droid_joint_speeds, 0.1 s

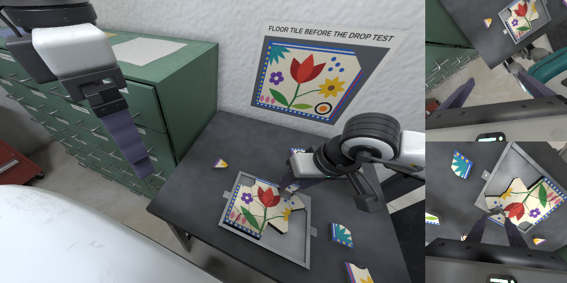R joints 87 35 -90 114 -104 82 -126, 447 -90 82, 20 9 -97, -42 91 0, 51. L joints -4 126 45 131 141 -91 31, 250 240 308, 0 0 -100, -44 -90 0, 128. Torso joints 331. Base. Camera 143 33 500, 63 29 -72, 41 -91 0

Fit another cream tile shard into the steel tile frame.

[-0.08, 0.05, -0.05, 0.03, -0.10, -0.07, 0.00, 0.68, 0.00, 0.01, 0.00, 0.00, 0.00, 0.00, 0.00, 0.00, 0.000, 0.000, 0.000, 0.00]
